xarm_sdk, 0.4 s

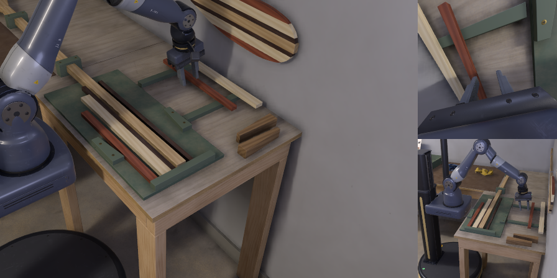R 608 -14 920, 18 0 -98, -98 0 -18, 42. Base. Camera -167 -933 1670, 53 55 -64, 76 -65 7
arm.set_servo_cartesian([608.2, -14.5, 920.0, -169.4, 0.1, -90.0])
arm.set_gripper_position(324)
base.move(0.0, 0.0, 0.0)

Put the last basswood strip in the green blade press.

arm.set_servo_cartesian([700.5, 1.5, 916.1, -163.3, 0.1, -89.9])
base.move(0.0, 0.1, 0.0)
